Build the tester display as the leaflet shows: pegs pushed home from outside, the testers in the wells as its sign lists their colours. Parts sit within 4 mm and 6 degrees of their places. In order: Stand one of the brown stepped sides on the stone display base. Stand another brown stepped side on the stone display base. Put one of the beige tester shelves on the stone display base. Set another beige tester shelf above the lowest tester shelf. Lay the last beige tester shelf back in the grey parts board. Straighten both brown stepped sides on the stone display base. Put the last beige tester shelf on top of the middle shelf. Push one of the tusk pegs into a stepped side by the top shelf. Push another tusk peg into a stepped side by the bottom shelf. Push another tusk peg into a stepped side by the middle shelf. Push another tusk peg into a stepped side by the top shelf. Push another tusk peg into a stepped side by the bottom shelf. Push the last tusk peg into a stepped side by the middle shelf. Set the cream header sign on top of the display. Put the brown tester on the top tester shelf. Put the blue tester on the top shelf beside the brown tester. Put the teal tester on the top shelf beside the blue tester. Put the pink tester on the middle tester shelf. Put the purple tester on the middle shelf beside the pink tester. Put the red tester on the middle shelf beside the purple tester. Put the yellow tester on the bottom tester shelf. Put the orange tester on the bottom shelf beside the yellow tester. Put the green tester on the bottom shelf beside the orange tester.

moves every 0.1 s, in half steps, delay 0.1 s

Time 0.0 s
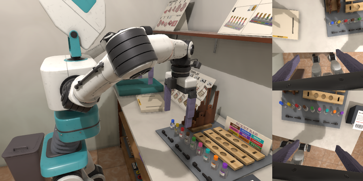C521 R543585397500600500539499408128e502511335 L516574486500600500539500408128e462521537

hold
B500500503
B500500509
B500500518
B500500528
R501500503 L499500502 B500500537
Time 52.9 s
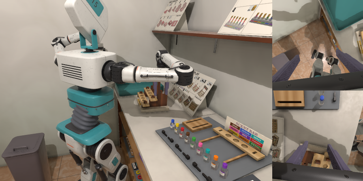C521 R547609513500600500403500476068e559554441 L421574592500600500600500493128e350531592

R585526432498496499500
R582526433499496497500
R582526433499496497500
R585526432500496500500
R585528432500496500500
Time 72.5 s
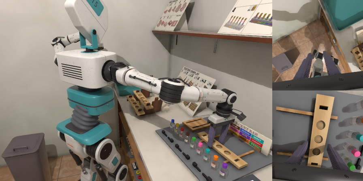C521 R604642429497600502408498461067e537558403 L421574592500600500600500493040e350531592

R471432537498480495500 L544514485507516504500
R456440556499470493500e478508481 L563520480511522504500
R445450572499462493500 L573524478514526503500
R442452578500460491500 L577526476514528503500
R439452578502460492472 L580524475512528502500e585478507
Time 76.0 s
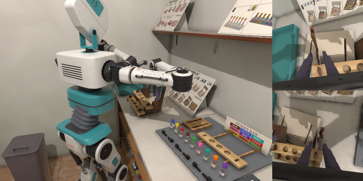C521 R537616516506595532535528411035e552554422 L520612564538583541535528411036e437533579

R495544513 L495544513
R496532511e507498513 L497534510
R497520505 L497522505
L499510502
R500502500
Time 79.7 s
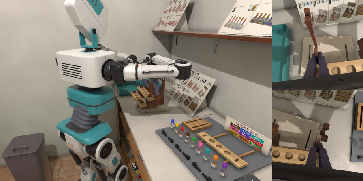C521 R540613528517598505528500404008e561551458 L526616576548587514528500404008e425544591

R521500541500512500500 L542498544501512498500
R518500537502510501500 L539498542501512498500
R515500531502508501500 L530500532501510498500
R511500522500506500500e497494521 L523500524502506501500
R506502515501504498500e499496511 L515502515
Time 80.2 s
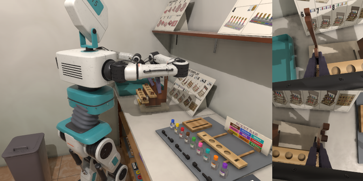C521 R546614539517599503517500402008e560552467 L538616589549587508517499401008e430549588

R504504509e499500506 L509506509501502498500
R504508505500502500500e500504504 L504510505
R501508503e499500502 L502508505
R499506502
hold
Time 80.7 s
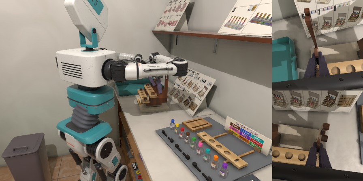C521 R547616542518598502515500401008e560551469 L541618591550586507515500401008e432552587

hold
L498500499499500502500
hold
hold
hold
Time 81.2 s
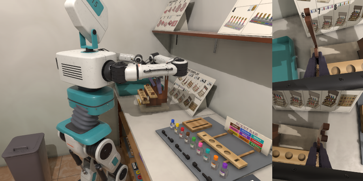C521 R547616542518598502515500401008e560551470 L541619592549587507515500401008e432552586

R500502500 L500502500
R501506498 L500506500
R501510498 L501510498
R498510499 L500510500
R498510499 L500510500
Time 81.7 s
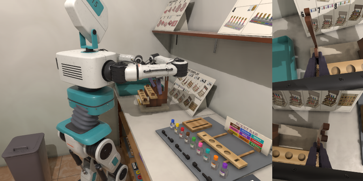C521 R547618542518598502515500401008e560552469 L541620591549587507515500401008e433553586

R500510500 L498510499
R500512500 L498512499
R500498500 L502498501
hold
hold
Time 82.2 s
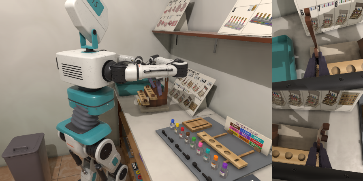C521 R547619542518598502515500401008e560553469 L541621592549587507515500401008e433554586

hold
L498500499
hold
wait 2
R498500499 L498500499
R498504499 L498504499
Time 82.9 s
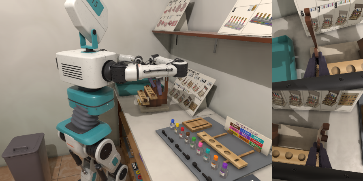C521 R547618542518598502515500401008e560553469 L541621592549587507515500401008e433554586

R498508499 L498510499
R498510499 L500512500
R498510499 L500510500
R500510500 L500510500
R500510500 L498510499
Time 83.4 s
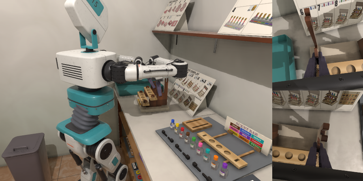C521 R547621542518598503515500401008e560553469 L541623592549587507515500401008e433555586

R500510500 L498510499
R498510499 L500510500
R498510499 L500510500
R500500500 L500500500
hold
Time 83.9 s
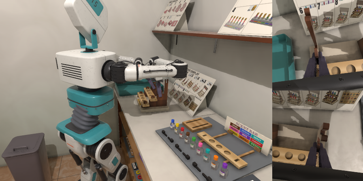C521 R547622542518598503515500401008e560554469 L541625591549587507515500401008e433556586

hold
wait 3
R500500500500500500528 L500500500500500500528
R498500499
hold
hold
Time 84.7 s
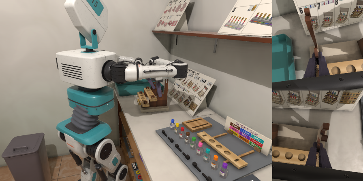C521 R547622542518598503515500401008e560554469 L541625592550587507515500401008e433556586

hold
hold
R500498500 L498498499
R500476500 L489484499
R500448500 L479462497
R500422500 L468442496
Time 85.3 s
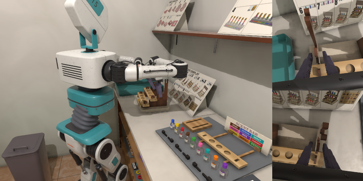C521 R547620542518598502515500401036e560553469 L540624591549587507515500401036e432555587

R501408494500502500540 L458430493500498500500
R499426461499510502540 L443432496500494504500
R498454419498522504540 L428440498498486508500
R500478395500528504540 L413452501497476510500
R502492387500530504540 L397462505495466513500
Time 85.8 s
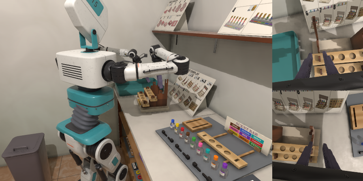C521 R547602536517599502509500400036e560547462 L528608591548587509519500402036e420542594

R513504389498532504528 L389468508493462517500
R527514392497532505500 L387468507493460517500
R543526396499532506500 L388468505491460516500
R554532404500532504500 L387468502490460515500e439460503
R560534410500530504500 L387468502490460515500
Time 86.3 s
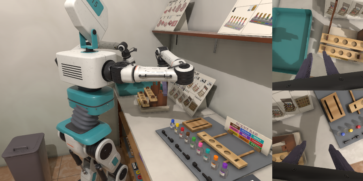C521 R551602506513599498480501402080e556551432 L500598592533593519549500413036e403531598

R563534414500530504500 L386470504490460515540
R565534415501530503500 L387470502488460514540
R565534415499530502500 L388468501487460511540
R565532415501530503500e461508449 L388466501487460511540
R566532416502530501500e464510458 L390466502485460510540e423490490
